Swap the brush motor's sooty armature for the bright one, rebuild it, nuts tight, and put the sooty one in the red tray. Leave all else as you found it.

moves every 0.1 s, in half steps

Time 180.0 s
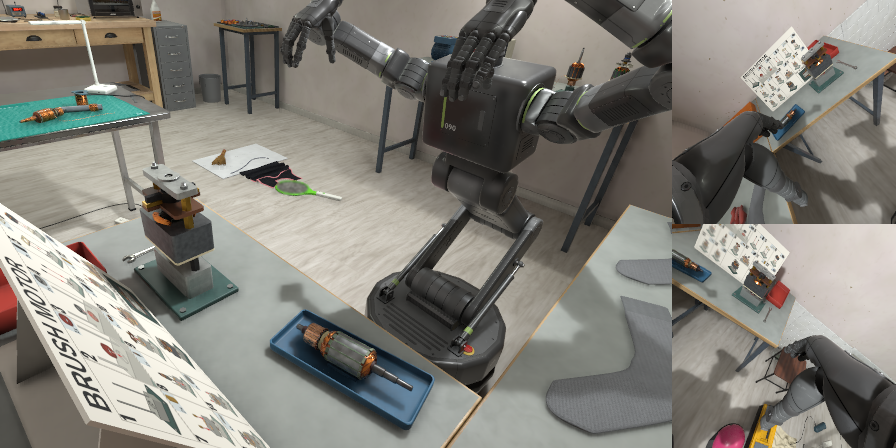C531 R491542506500600500425500434096t515488623i521606624m504606625r487607622l472604602e493530590 L557534421500600500575500567096t515512623i521394624m504394625r487393622l472396602e642521413

R502498502 L502498502
hold
R502500500 L502500502
Re501494504 Le504494499
Re503488508 L502500500e506488499
R502498502e504484510 Le508484501
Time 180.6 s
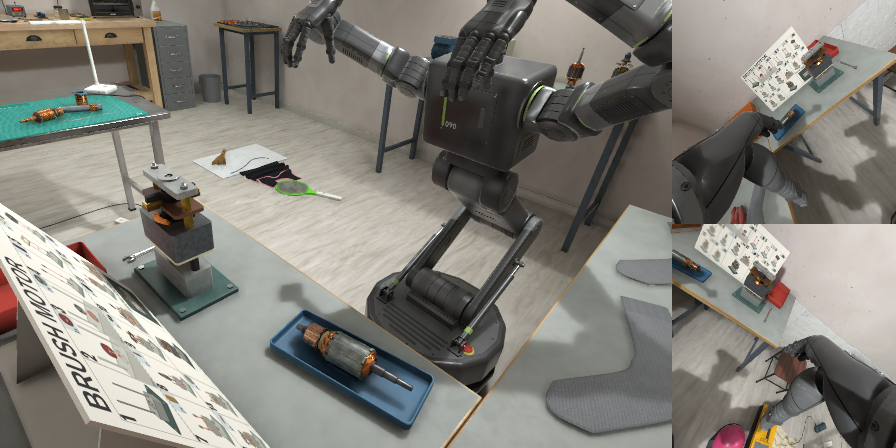C531 R491542505500600500425500433096t515488623i521606624m504606625r487607622l472604602e493529591 L557534421500600500575500567096t515512623i521394624m504394625r487393622l472396602e642520413

Re504484510 Le508484501
Re504482512 Le510482500
Re506476513 L500500500e512478500
Re506474513 Le512474502
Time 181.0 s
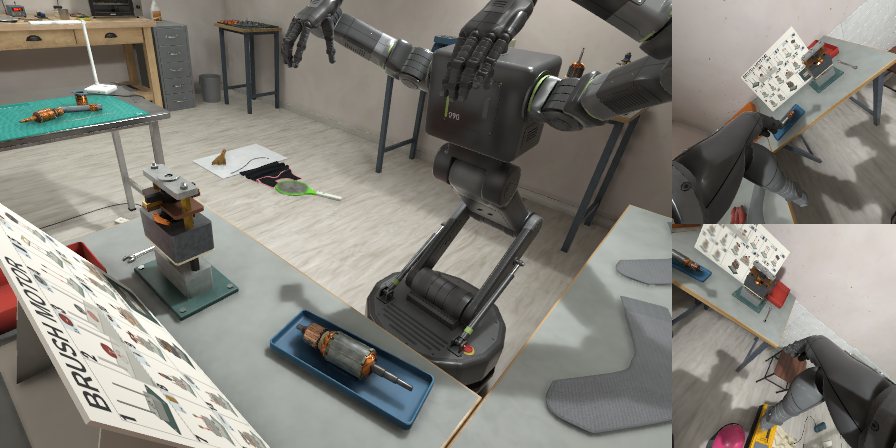C531 R491542505500600500425500433096t515488623i521606624m504606625r487607622l472604602e494525593 L557534421500600500575500567096t515512623i521394624m504394625r487393622l472396602e644517413

Re506472513 Le512474502
Re506474513 Le512474500
Re504472514 Le512474500
Re504470514 Le512472500
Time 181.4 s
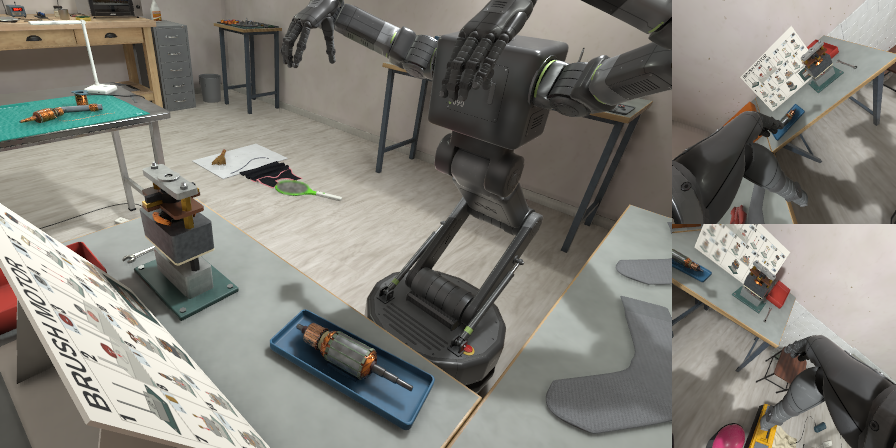C531 R491542505500600500425500433096t515488623i521606624m504606625r487607622l472604602e495519596 L557534421500600500575500567096t515512623i521394624m504394625r487393622l472396602e647511413

Re506468513 Le512470500
Re506468511 Le510470500
Re504470510 Le510470500
Re504468510 Le510468500
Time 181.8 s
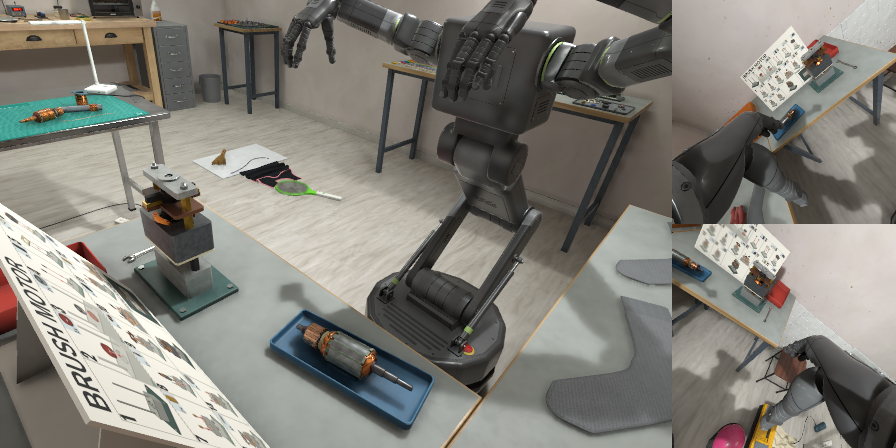C531 R491543506500600500425500433096t515488623i521606624m504606625r487607622l472604602e496513598 L557534421500600500575500567096t515512623i521394624m504394625r487393622l472396602e649505414

Re504468510 Le510468500
Re504468510 L502498502e508470501
Re503470508 Le506474499
Re501472506 Le506472499
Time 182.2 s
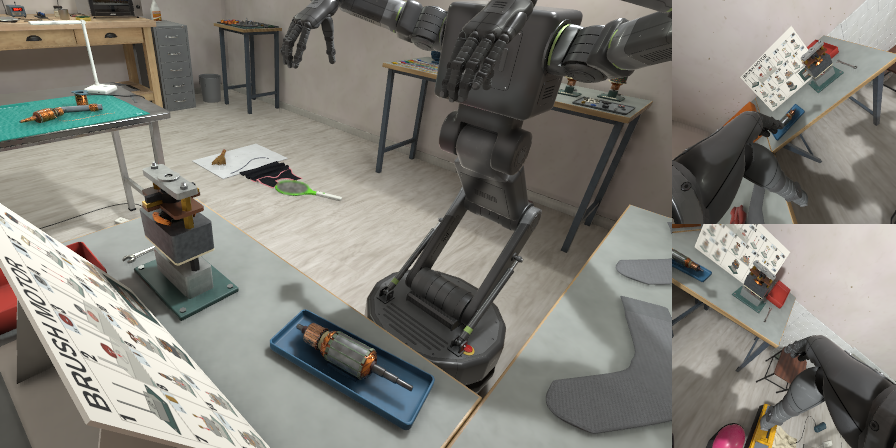C531 R491543506500600500425501433096t515488623i521606624m504606625r487607622l472604602e497507599 L557534421500600500575500567096t515512623i521394624m504394625r487393622l472396602e650499414

Re501470506 Le506470499
R502496500e501470504 Le504470499
Re501474504 L502498500e504478499
Re500482502 L502496500e502484498
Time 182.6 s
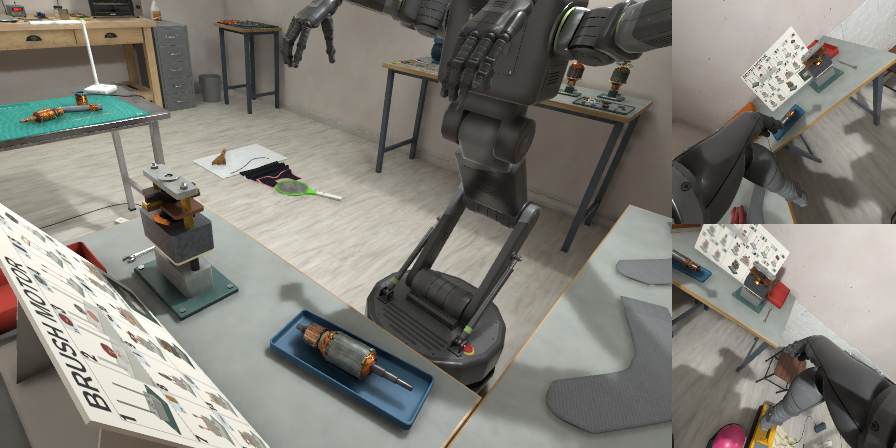C531 R491542505500600500425500433096t515488623i521606624m504606625r487607622l472604602e497501600 L557534421500600500575500567096t515512623i521394624m504394625r487393622l472396602e651494413

Le502486500
L502494502
hold
hold
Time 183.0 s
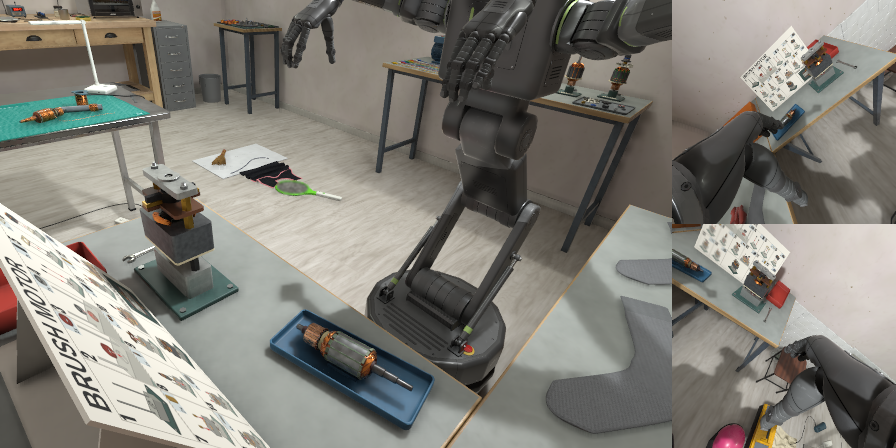C531 R491543505500600500425501433096t515488623i521606624m504606625r487607622l472604602e497500600 L557534421500600500575500567096t515512623i521394624m504394625r487393622l472396602e651492413

hold
hold
R502496502
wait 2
Li499500500m500504500
Li498500500m500524497r500516501l500505502
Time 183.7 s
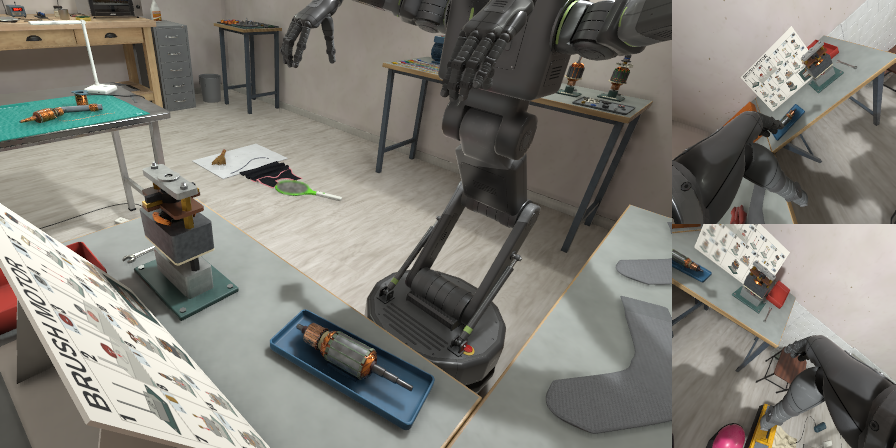C531 R491542506500600500425500433096t515488623i521606624m504606625r487607622l472604602e497500600 L557534421500600500575500567096t515512623i521394624m504396625r487394622l472396602e651492413

Li496500500m501551480r500543492l502529507
Li495500500m502555456r502562465l506558491
Lm502534456r503548448l507559463
Lm501512473l505533455
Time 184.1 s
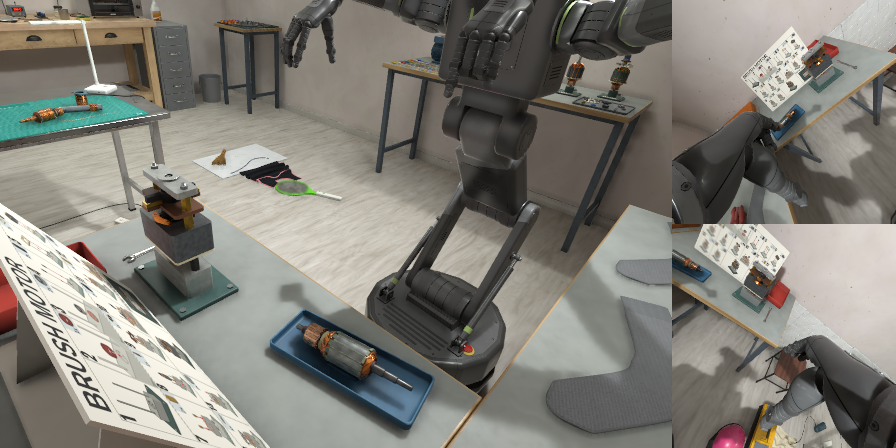C531 R491542505500600500425500433096t515488623i521606624m504606625r487607622l472604602e497500600 L557534421500600500575500567072t515512623i516396624m506455581r490459580l479461583e651492413

Lr501504480l501507467
Lm500501495l500500489
Lr500500495l500500495
hold
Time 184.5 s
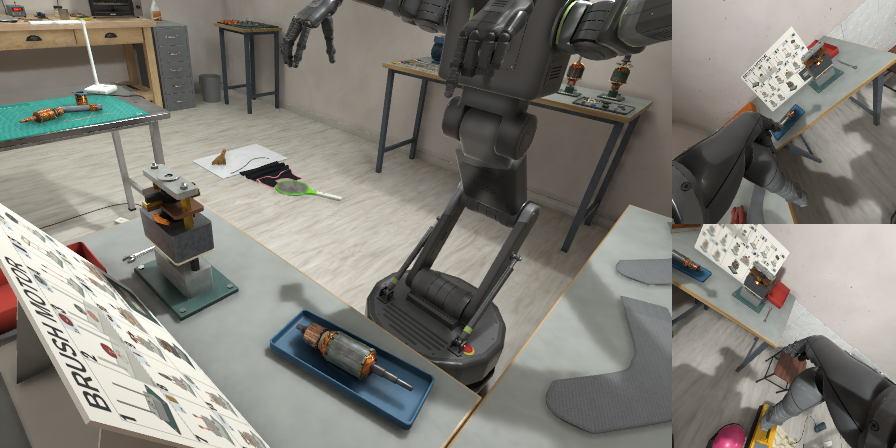C531 R491542506500600500425500433096t515488623i521606624m504606625r487607622l472604602e497500600 L557534421500600500575500567071t515512623i515396624m506456575r490460568l479462561e651492413

R508500501497500496500 Lr500499497
R518506497496502488500
R528510496493504481500
R538512494492506473500
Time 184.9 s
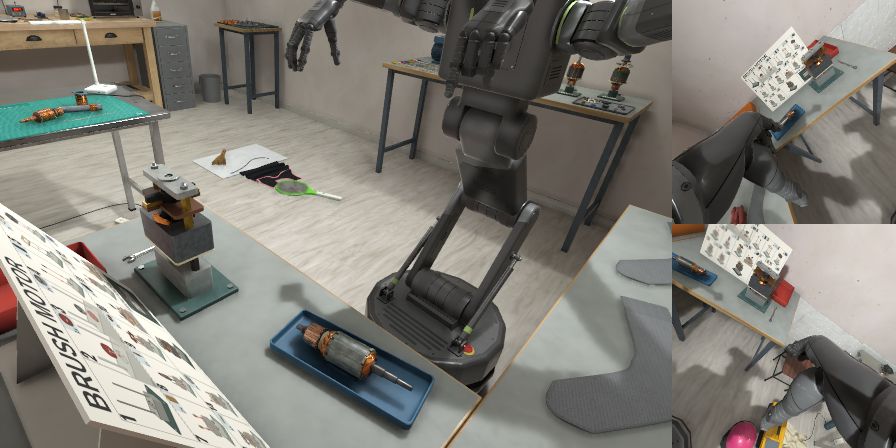C531 R494544505507600498425504434096t515488623i521606624m504606625r487607622l472604602e497501601 L557534421500600500575500567071t515512623i515396624m506456574r490460566l478461560e651492413

R547514492488508465500
R557514489485510458500e502508510
R565512488484514450500
R573506488485516442500
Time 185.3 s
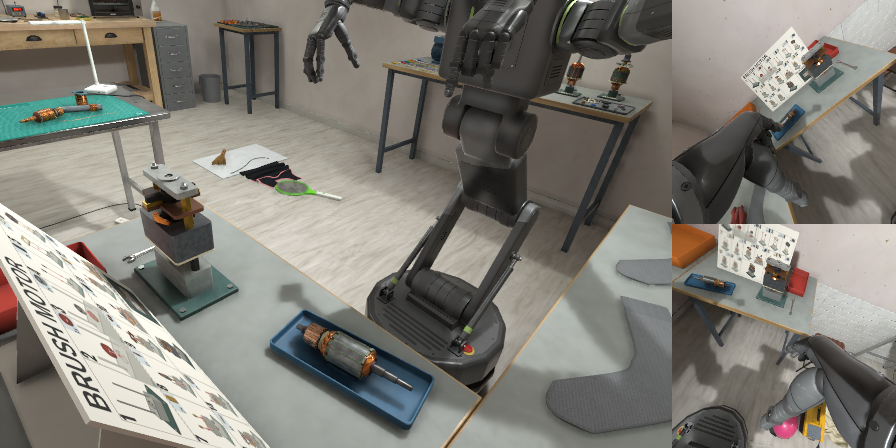C531 R507547502538592486424522439096t515488623i521606624m504606625r487607622l472604602e497503602 L557534421500600500575500567071t515512623i515396624m506456574r490460566l478461560e651492413

R577500488483520434500
R579488485482524428500
R578478484485528421500
R574466484488532413500
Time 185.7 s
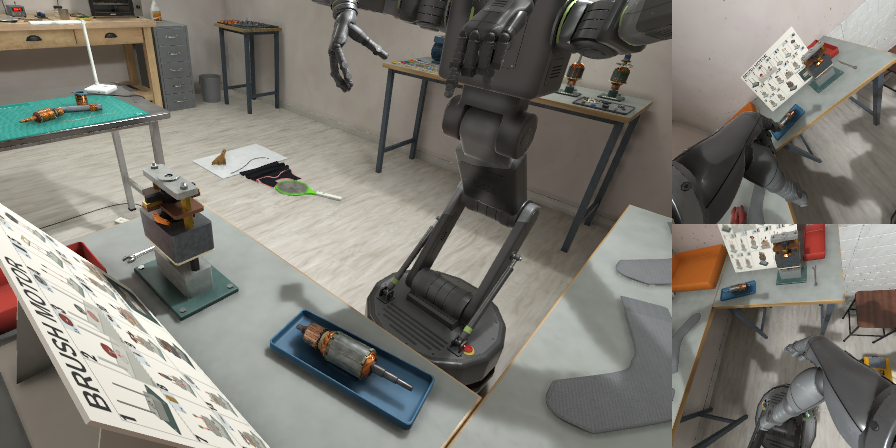C531 R523543498573561469433553448096t515488623i521606624m504606625r487607622l472604602e498507605 L557534421500600500575500567071t515512623i515396624m506456574r490460566l478461560e651492413

R568454483489538407500
R556444483493542402500
R542436483496544397500
R522430482499544393500
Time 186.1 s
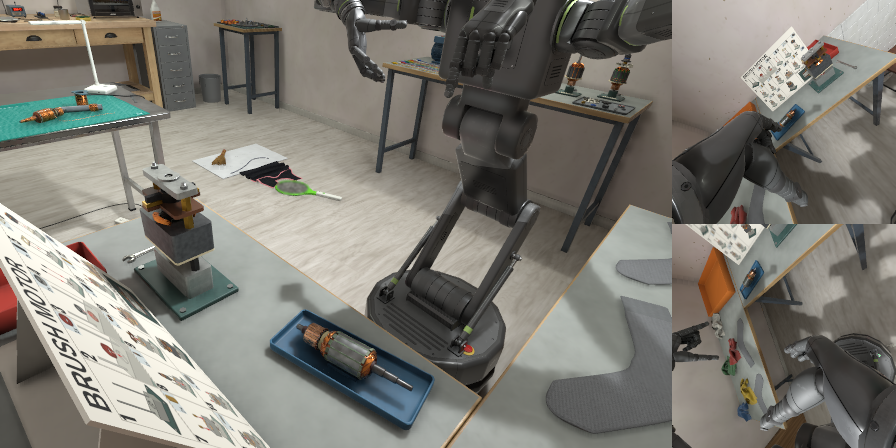C531 R534530494582505444468586460096t515488623i521606624m504606625r487607622l472604602e499512609 L557534421500600500575500567071t515512623i515396624m506456574r490460566l478461560e651492413

R501426482503546388500
R478426479506548384500
R456430481509550381500
R437436484509548379500
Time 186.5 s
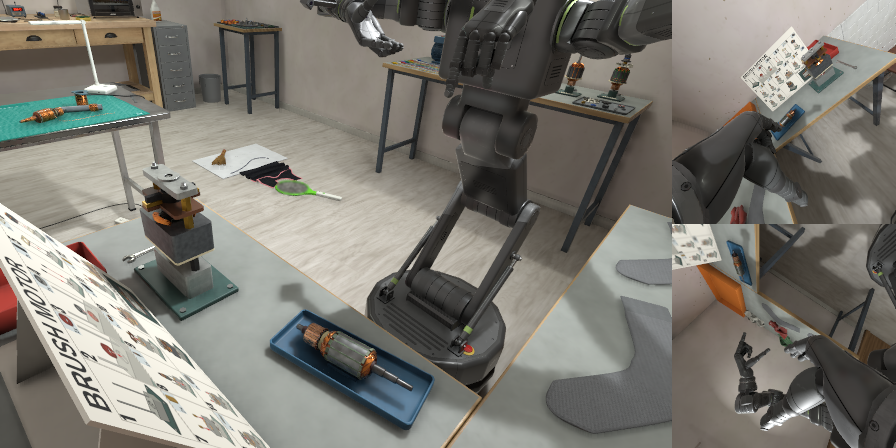C531 R527514489542456420528590466096t515488623i521606624m504606625r487607622l472604602e501515614 L557534421500600500575500567071t515512623i515396624m506456574r490460566l478461560e651492413

R419446487509548379500
R405458489509548379500
R398472494509548381500
R395488501509548379500
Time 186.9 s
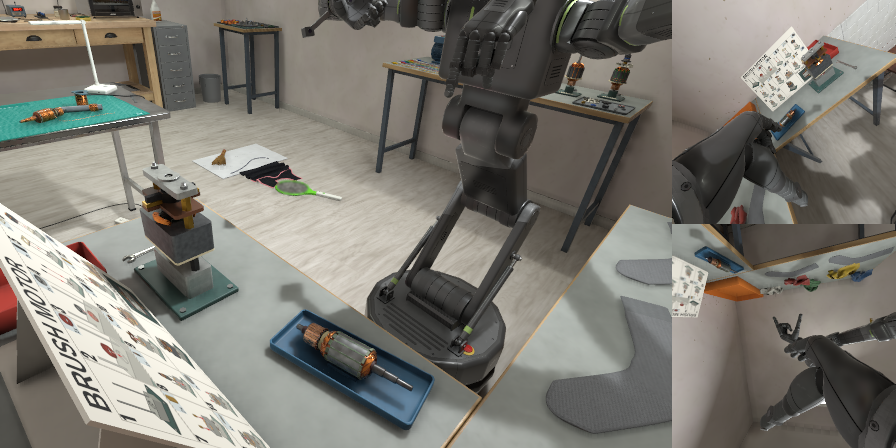C531 R505507487474456414574548453096t515488623i521606624m504606625r487607622l472604602e503518617 L557534421500600500575500567071t515512623i515396624m506456574r490460566l478461560e651492413

R396504506509546381500
R405518511508542385500
R416530517509540389500
R430542521509538391500
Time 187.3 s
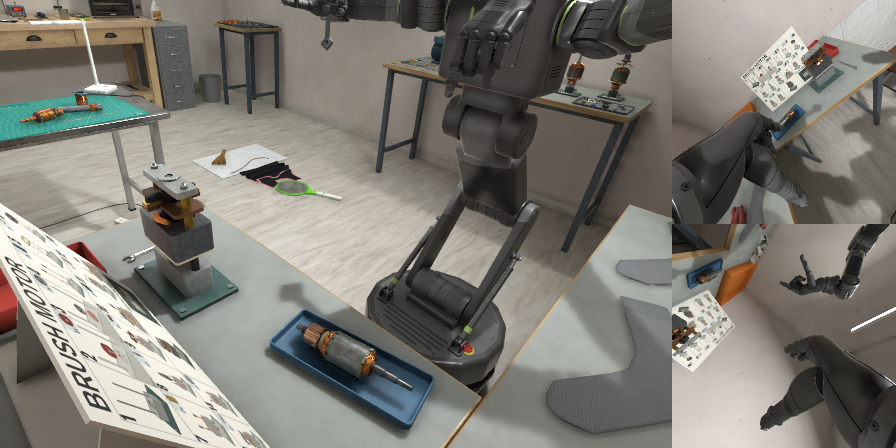C531 R485513489431501427572491432096t515488623i521606624m504606625r487607622l472604602e504519618 L557534421500600500575500567071t515512623i515396624m506456574r490460566l478461560e651492413

R445550525510536395500e502508502
R464556526510534399500e502514502
R480560529511532405500
R495556529513528413500
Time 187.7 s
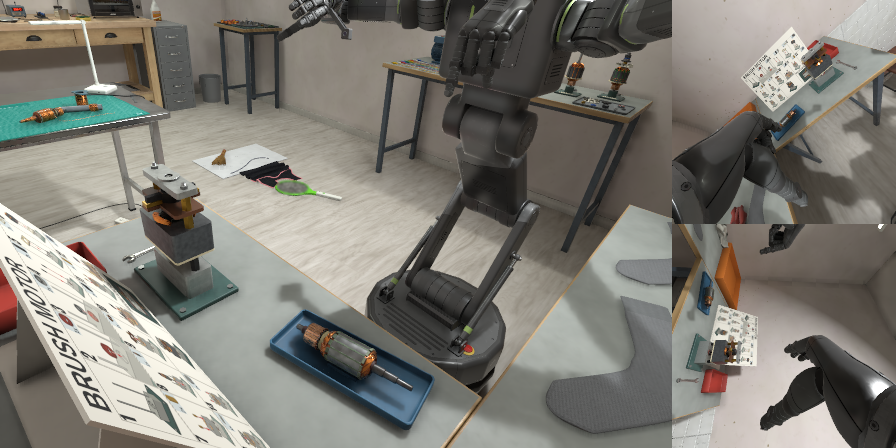C531 R478527495435553445536459417096t515488623i521606624m504606625r487607622l472604602e504521618 L557534421500600500575500567071t515512623i515396624m506456574r490460566l478461560e651491413

R506554527511526419500
R516546526512522425500e500506502
R522542527513520431500e500510500
R526536526513518439500
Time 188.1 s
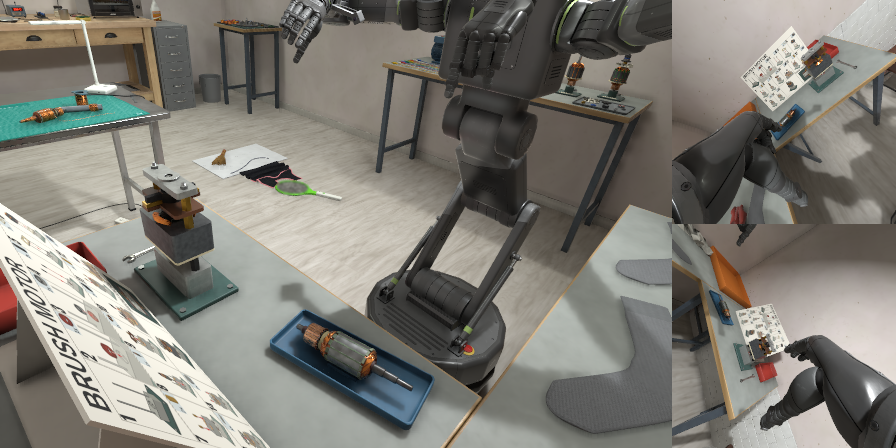C531 R482538501463583459502457410096t515488623i521606624m504606625r487607622l472604602e504521619 L557534421500600500575500567071t515512623i515396624m506456574r490460566l478461560e651492413

R528526522512516447500
R527522520511512456500
R525516516508510464500
R522512513507508470500
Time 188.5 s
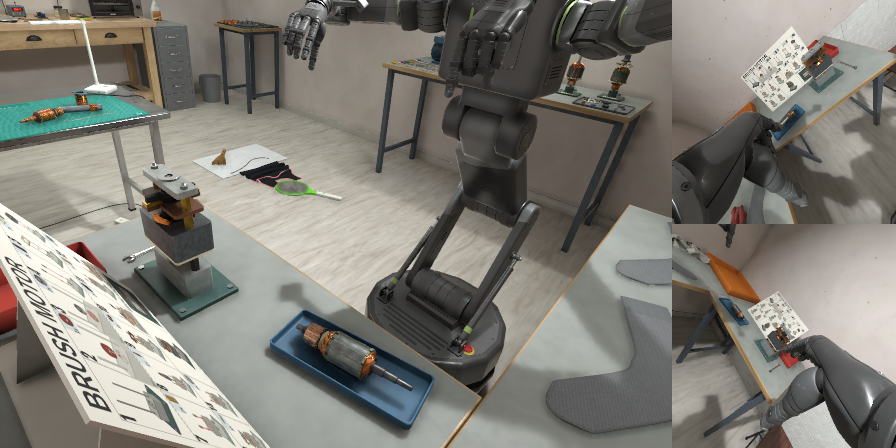C531 R487543505486594468482465408096t515488623i521606624m504606625r487607622l472604602e505521619 L557534421500600500575500567071t515512623i515396624m506456574r490460566l478461560e651492413

R518508509505506479500
R511504504504502487500
R507500503
hold
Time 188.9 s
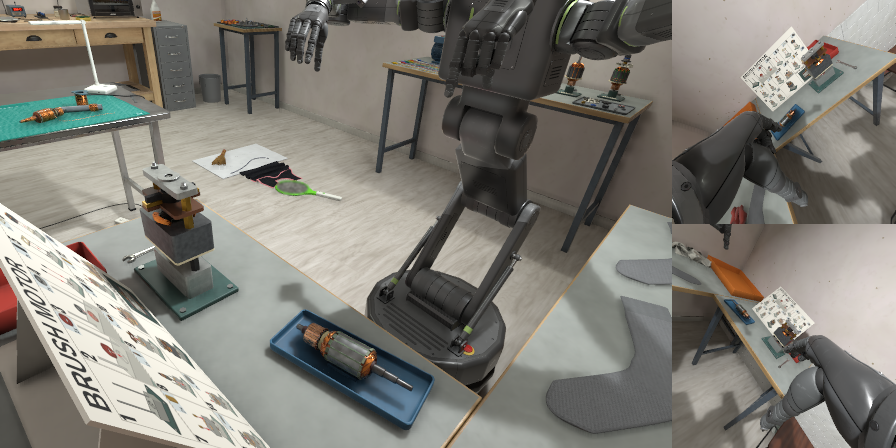C531 R489544506493595470478469407096t515488623i521606624m504606625r487607622l472604602e505521619 L557534421500600500575500567071t515512623i515396624m506456574r490460566l478461560e651492413

hold
hold
hold
hold
R504496499
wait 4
Ri499500500m500490500r500497501
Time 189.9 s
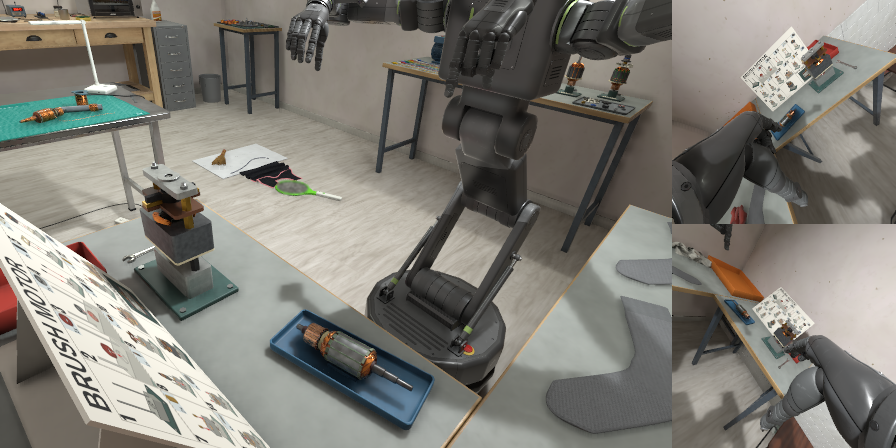C531 R490544506493595470478469407096t515488623i521606624m504606625r487607622l472604602e505521619 L557534421500600500575500567071t515512623i515396624m506456574r490460566l478461560e651492413

Ri497500500m500466493r500476499l501488505
Ri495500500m501445471r501442481l505457504
Ri495500500m502451457r502440455l507437481
Rm502473461r502462451l505450456
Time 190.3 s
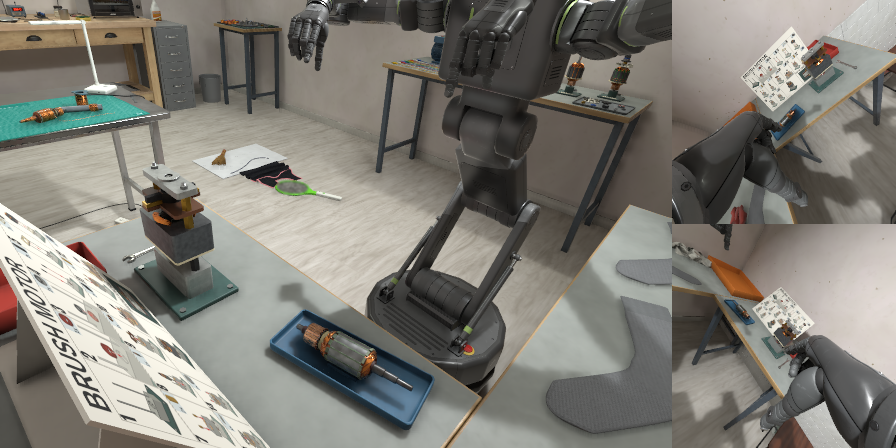C531 R490544506493595470478469407075t515488623i517605624m505552599r488551603l476561605e505521619 L557534421500600500575500567071t515512623i515396624m506456574r490460566l478461560e651492413

Rm501492479r501489467l503477458
Rm501498493r501499488l501498477
Rm500499495l500501491
Rm500500496r501500498l500501496
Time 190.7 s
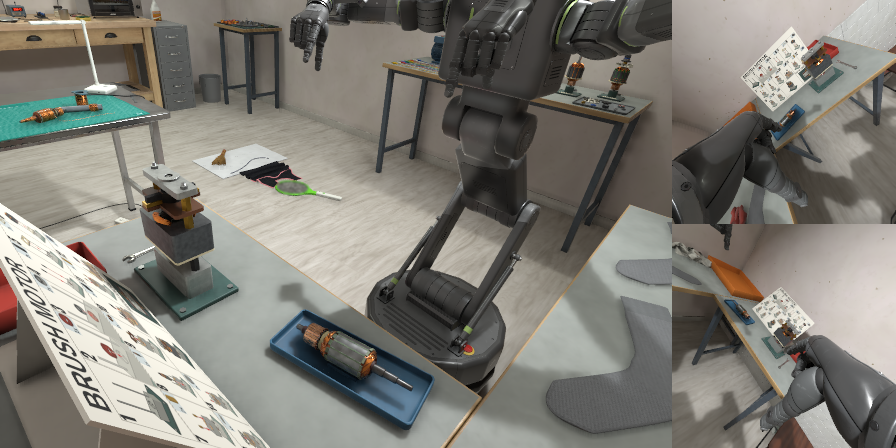C531 R490544506493595470478469407072t515488623i515605624m506544578r490540570l479538563e505521619 L557534421500600500575500567071t515512623i515396624m506456574r490460566l478461560e651492413

Rr500500498l500501497 B501500500
Rr500500496 B505500500
B512500501
Rr500500498 B521500502
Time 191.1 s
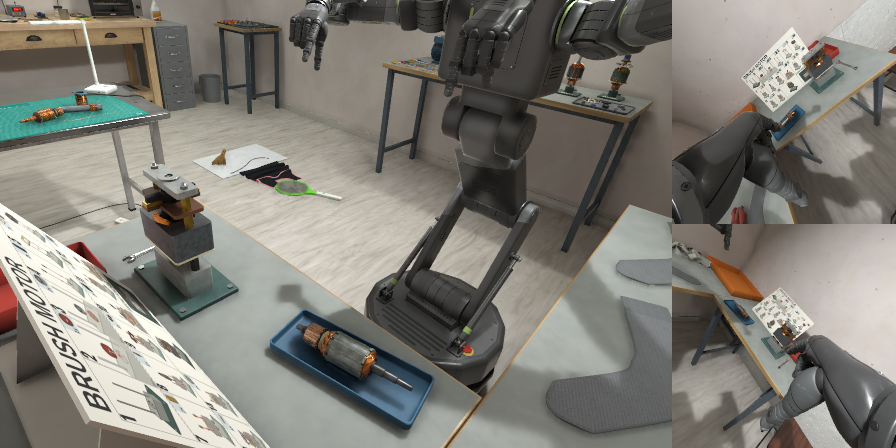C531 R489543505493595470478469408072t515488623i515605624m506544574r490540567l479539560e503521618 L556533421500600500575500567071t515512623i515396624m506456574r490460566l478461560e650492412

B529499503
B536499503
B542499504
B548500505
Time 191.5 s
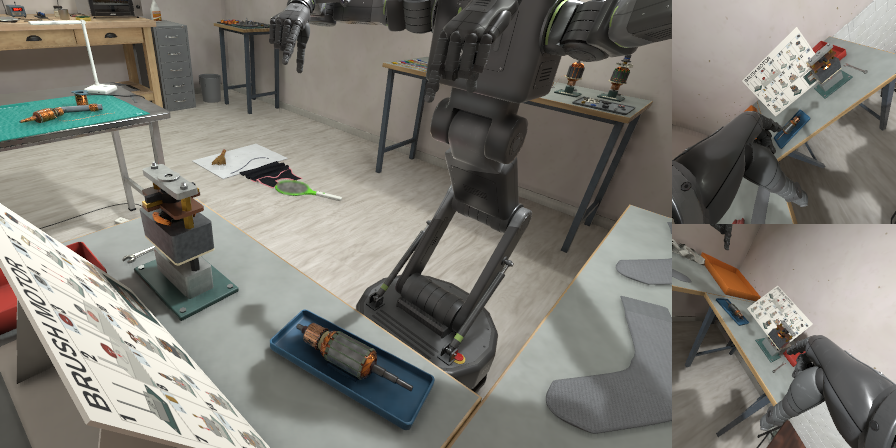C531 R479544496493595470479469407072t515488623i515605624m506544574r490540566l479539560e491521607 L547534412500600500574500567071t515512623i515396624m506456574r490460566l478461560e639492403

B552499505
B556499505
B561499506
B562500506
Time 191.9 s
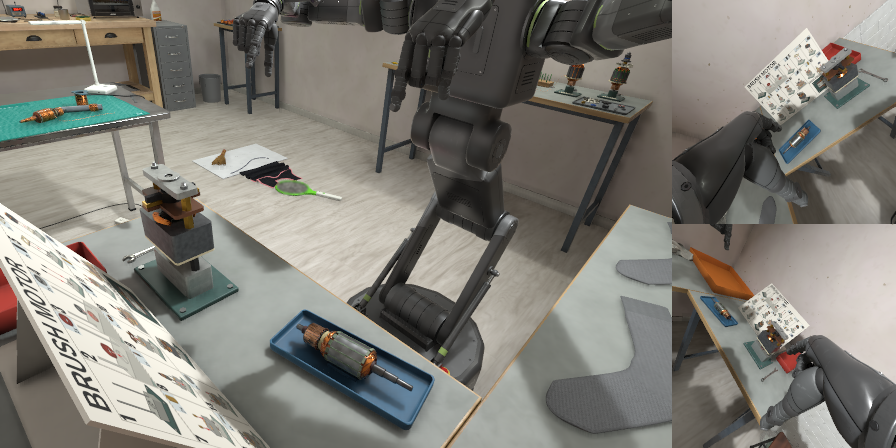C531 R460543476493595470481469407072t515488623i515605624m506544574r490540566l479539560e472521589 L530534393500600500573500569071t515512623i515396624m506456574r490460566l478461560e624492387

B564499506
B565499506
B565499506
B563499506
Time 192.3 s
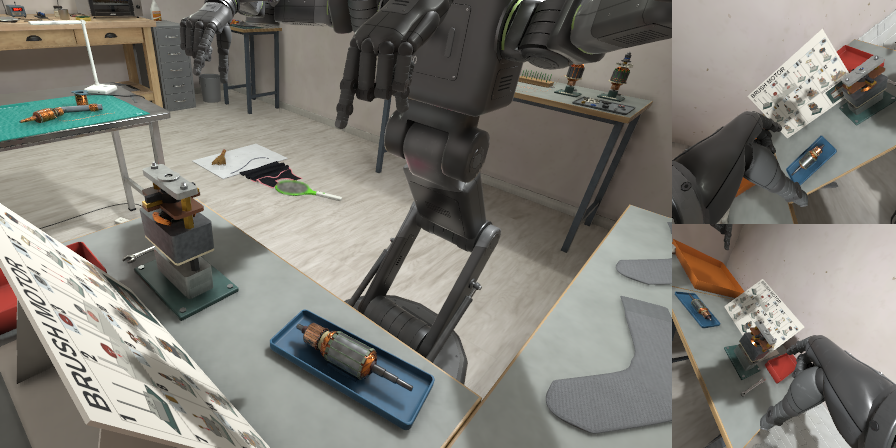C531 R442544458494595470482469407072t515488623i515605624m506544574r490540566l479539560e450521568 L513534376500600500572500570071t515512623i515396624m506456574r490460566l478461560e605492369

B559499506
B556499505
B553500505
B546500504
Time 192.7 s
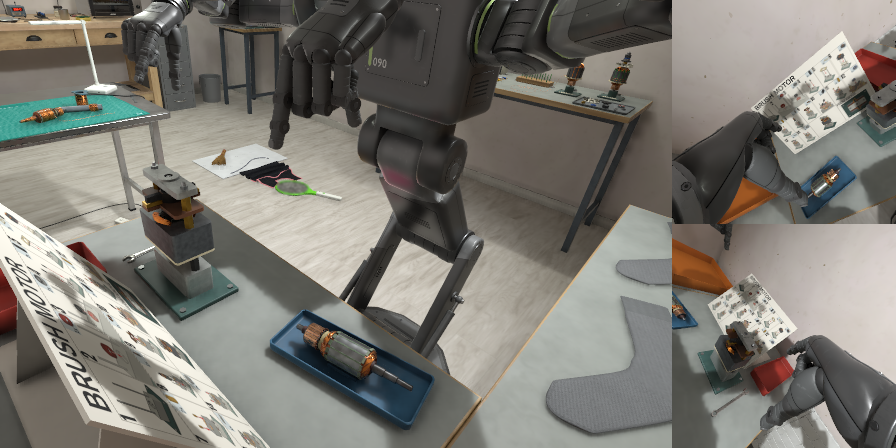C531 R422544436495595470484469406072t515488623i515605624m506544574r490540566l479539560e431521550 L495534355500600500570500571071t515512623i515396624m506456574r490460566l478461560e590492353

B540499504
B534499503
B527499503
B520500502
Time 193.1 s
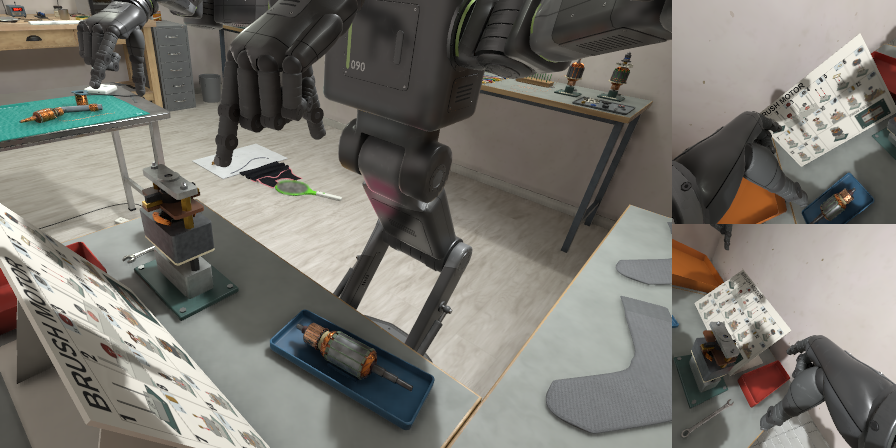C531 R412544424495595470485469406072t515488623i515605624m506544574r490540566l479539560e419521538 L485534344500600500570500572071t515512623i515396624m506456574r490460566l478461560e580492343

B512500501
hold
hold
hold
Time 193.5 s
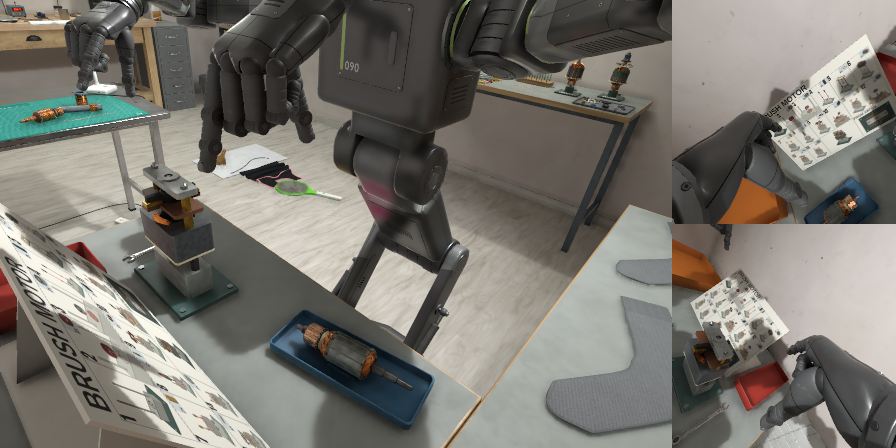C531 R410544422495595470485469406072t515488623i515605624m506544574r490540566l479539560e417521536 L484534342500600500570500572071t515512623i515396624m506456574r490460566l478461560e578492341

hold
hold
L500500498
hold
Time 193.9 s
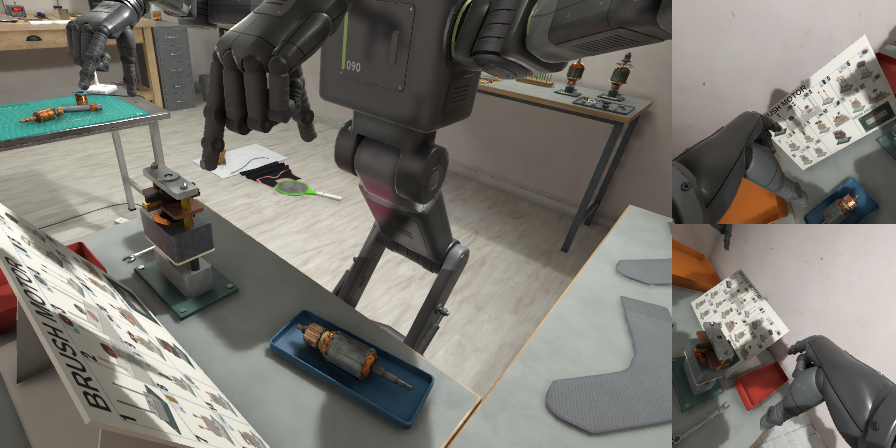C531 R410544422495595470485469406072t515488623i515605624m506544574r490540566l479539560e417521536 L484534342500600500570500572071t515512623i515396624m506456574r490460566l478461560e578492341

hold
R505496503
hold
hold
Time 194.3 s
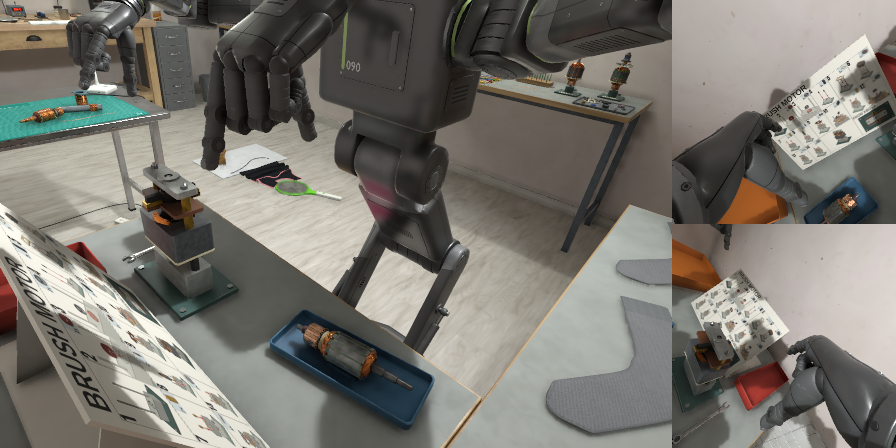C531 R410544422495595470485469406072t515488623i515605624m506544574r490540566l479539560e417521536 L484534342500600500570500572071t515512623i515396624m506456574r490460566l478461560e578492341

Rt500504501i500491502 L493502507500514500500t500496501i500504501
Rt500509502i500485502 L484508517500532500500t500491501i500509501
Rt500511501i500484497 L476514528500554500500t500489501i500512500
Rt500512500i500488493 L471516537500568500500t500488500i500507499
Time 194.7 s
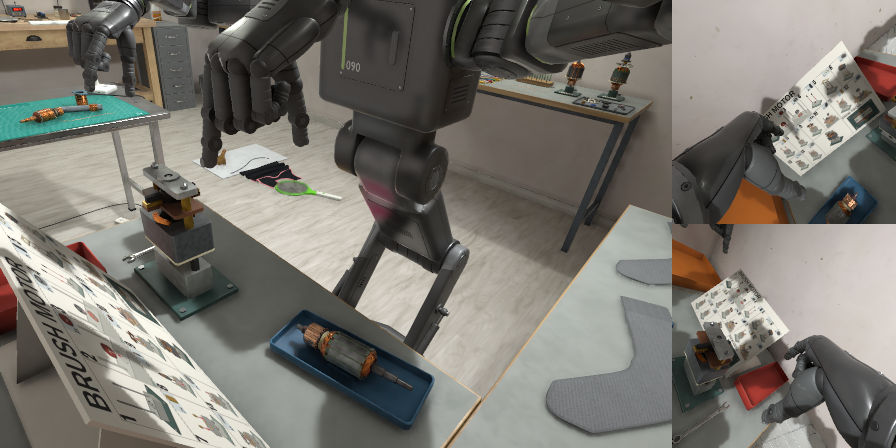C531 R410543422495595470485469406056t515496625i515591625m506544574r490540566l479539560e417521536 L481535345501600500582500557058t515504624i515407627m506456574r490460566l478461560e578494340

Rt500510496i500490485 L466518544500578502500t500489495
Rt500510491i501489486 L463520546500582502500t500488488i500505490e479522493
Rt500512483i501490490 L463520546500582502500t500488483i500511482e467522493
Rt500510486i501490496 L463520544500582500500t501490487i501510484e458524492
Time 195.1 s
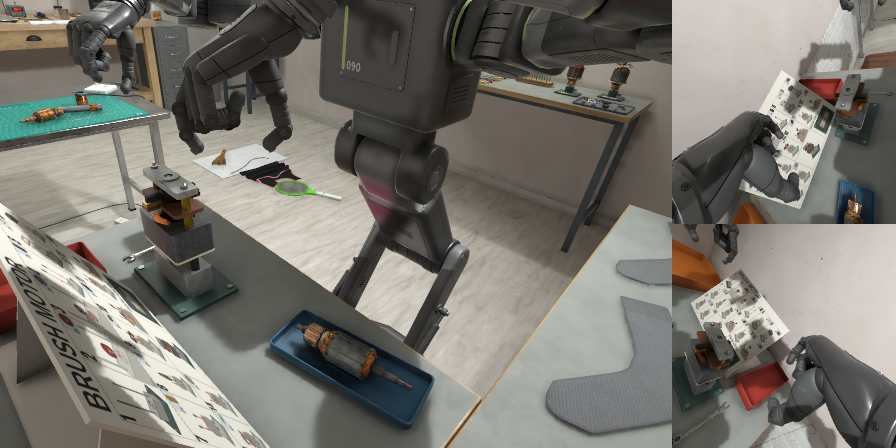C531 R411543422495595470485469406034t516511616i516576609m506544574r490540566l479539560e417521536 L474539354500600500600500507036t516488614i515418617m506456574r490460566l478461560e574498339

Rt501511490i501491499 L463520544500582500500t501489493i501509491e448526494
Rt501510497i501495500 L463522546500584502500t501490498i501510498
Rt502510499i501495500 L463520546500584502500t501489499i501510499
R502496500t500503500i500497499 L463518546500584502500t500498499i500502499
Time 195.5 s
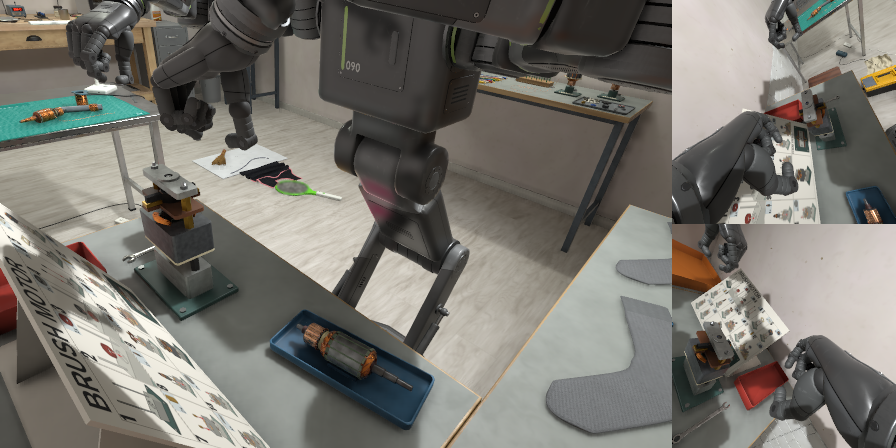C531 R410544422495595470485469406017t517524607i517568608m506544574r490540566l479539560e417521536 L466543363500600500589500454018t517476607i517430608m506456574r490460566l478461560e562504338

Rt500507497i502489495m500500498r500501498l500500498 L464520544500584500500t501491496i502509495m500500498r500500498l501499498
Rt500498500i500499500m500499500r500501500l501500500 L468520542500582500500t500503500i501504500m500501500r499500500l501500500e406524517
Rt501502500m500500501 L471518537500582502500t500500501m500500501r500500501
Rt500501500i499501501m500500501r500500501l500500501 L475516532500582502500t500501502i499499503r500500501l500500501
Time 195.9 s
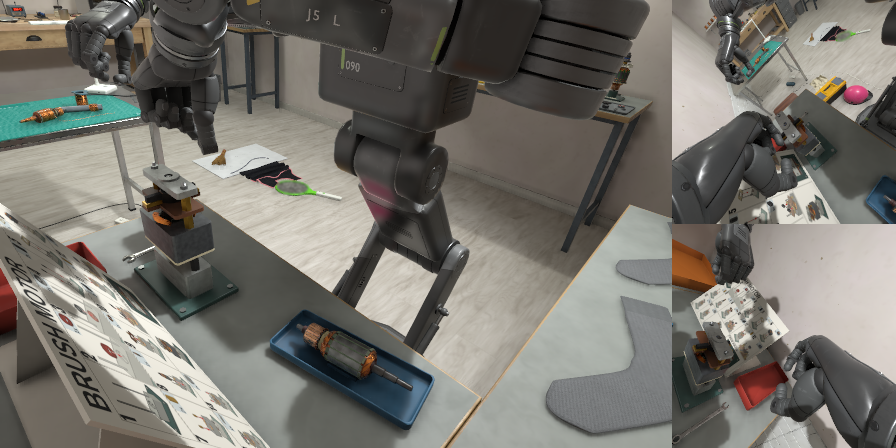C531 R410543422495595470485469406012t517526606i518564607m506543574r490541566l479539559e417521536 L459547371500600500551500414013t517473606i518435607m506457574r490460566l479461560e544510341

Rt501511496i502490495m500500498r500500498l500500498 L480516527500582502500t500496499i500505499m500500499l500500499
Rt500501500i500500501m500501500r500499500l500499500 L482514525500582500500t501486494i502514493m500500497r500500497l500500498e404508548
Rt500499501i499504502m500500501l500500501e500500500 L483514523498582500500t500499500i500499500m500500501r500501500l501500500e405500554
R504500499r500500501 L482512525498584500500m500500501r500500501l500500501e405498564
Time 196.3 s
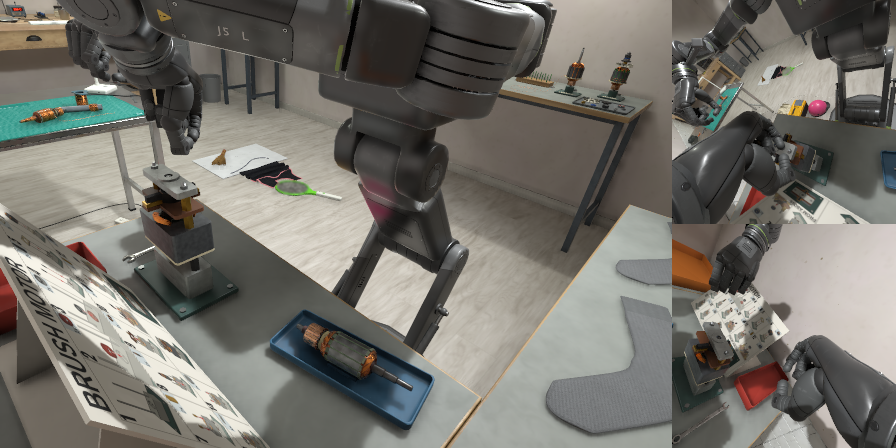C531 R410543422495595469485469406008t518530605i518562607m506544574r490540566l479539559e417520536 L454550376500600501498501400000t518464603i519443604m506457572r490460565l479461558e526512349

R505520503 L482518525498584500500t500507503m500500502e408498569
R503530506e506506511 L482510525500582502500e413490575
R506558509500502500500 L483514523500578500500e421484579
R506568509e511498518 L485510523500574500500e431464578
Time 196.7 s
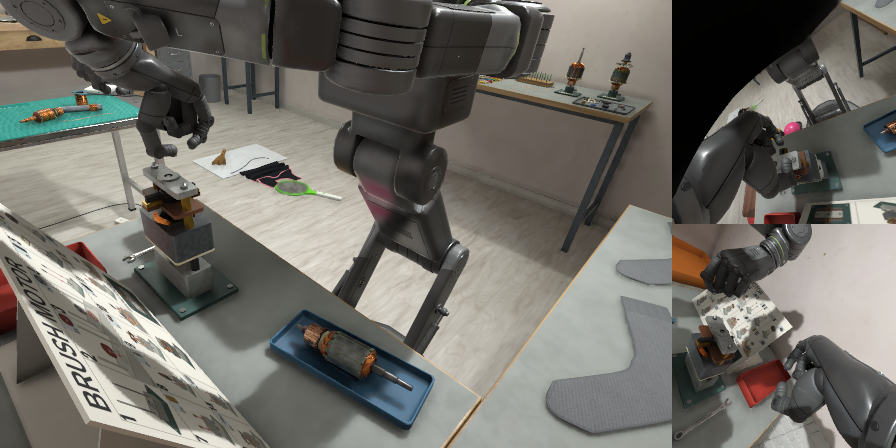C531 R410550423495595469484469406010t517529606i517565608m506543575r490540566l479539560e418521538 L450554381500600501445501416011t518471606i518435608m506457574r490460566l479461560e509511363

R505586507e510512515 L489522518498574500500e440458584
R505592505 L492532513498574502500e448458579
R502574502 L495530509500564502500e462472565
R504558499 L500534502500550500500e475496545
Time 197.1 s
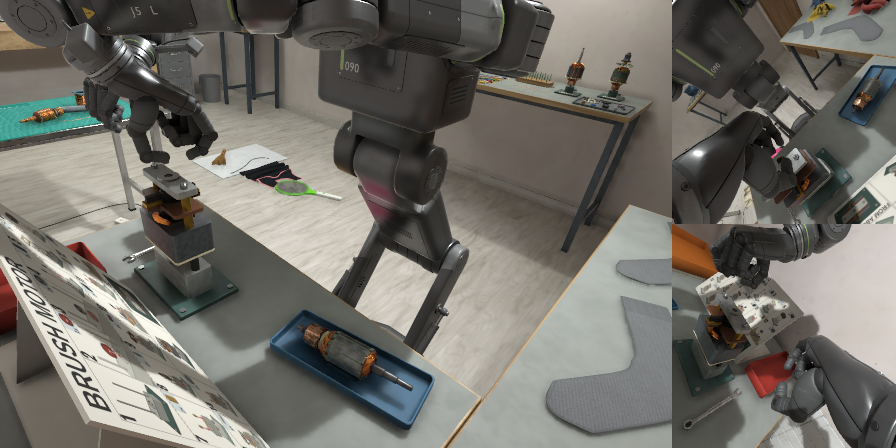C531 R410567424495595470484469406010t517529606i517565608m506543575r490540566l479539560e419525539 L448559384500600500413500451011t518471606i518435608m506457574r490460566l479461560e499503377

R504532497 L504524499500532500500
hold
hold
hold
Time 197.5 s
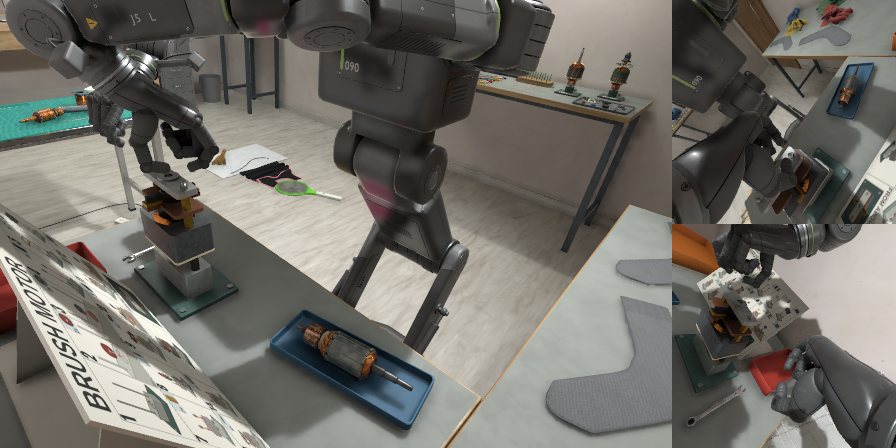C531 R411571424495595469484469406010t517529606i517565608m506543575r490540566l479539560e419526539 L448563384500600500407500464011t518471606i518435608m506457574r490460566l479461560e498504380

hold
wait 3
R504498499
hold
L506498499
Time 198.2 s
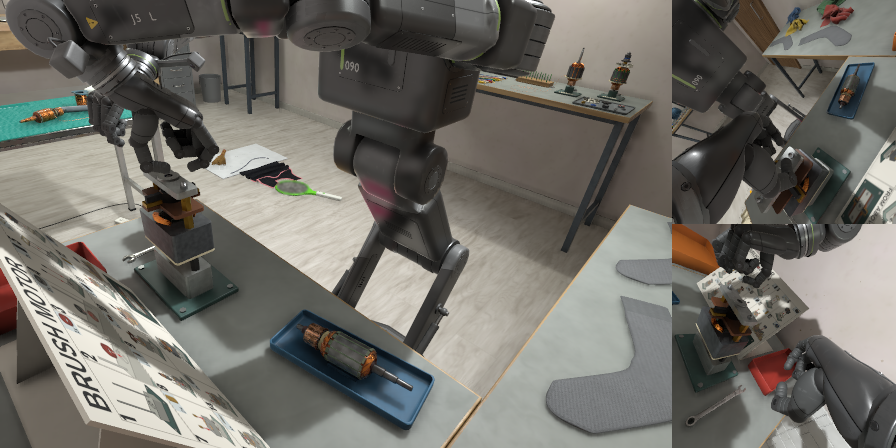C531 R411571424495595469484469406010t517529606i517565608m506543575r490540566l479539560e419525539 L448563384500600500407500464011t518471606i518435608m506457574r490460566l479461560e498504380

L506496501
L506496501
hold
hold
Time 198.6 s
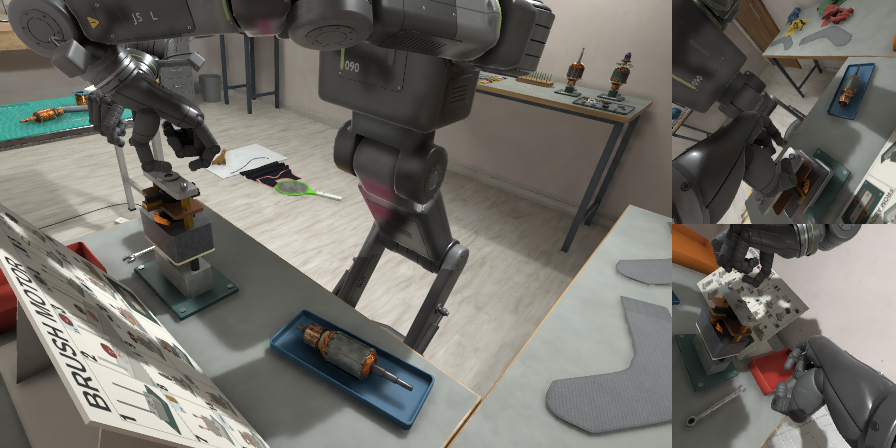C531 R411571424495595469484469406010t517529606i517565608m506543575r490540566l479539560e419525539 L448563384500600500407500463011t518471606i518435608m506457574r490460566l479461560e498504379

L504500499
L504510499
L502524500e498528498
L502532500e497536496
